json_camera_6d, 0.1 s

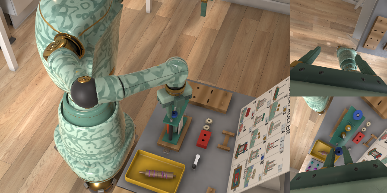R 101 57 1391, 2 67 74, 91 -31 26, 24. L 264 -388 1672, 2 66 75, -37 70 -61, 110. Base. Camera 1280, -2 -66 -75
{"right": {"position": [0.101, 0.057, 1.391], "rotation": [-0.406, -0.672, 0.619, 0.913, -0.314, 0.259], "gripper": 0.024}, "left": {"position": [0.264, -0.388, 1.672], "rotation": [0.930, 0.265, -0.254, -0.366, 0.702, -0.610], "gripper": 0.110}, "base": [0.000, 0.000, 0.000]}

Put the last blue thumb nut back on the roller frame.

{"right": {"position": [0.093, 0.066, 1.404], "rotation": [-0.438, -0.667, 0.602, 0.899, -0.333, 0.286], "gripper": 0.015}, "left": {"position": [0.264, -0.387, 1.672], "rotation": [0.930, 0.265, -0.254, -0.366, 0.703, -0.610], "gripper": 0.110}, "base": [0.000, 0.000, 0.000]}
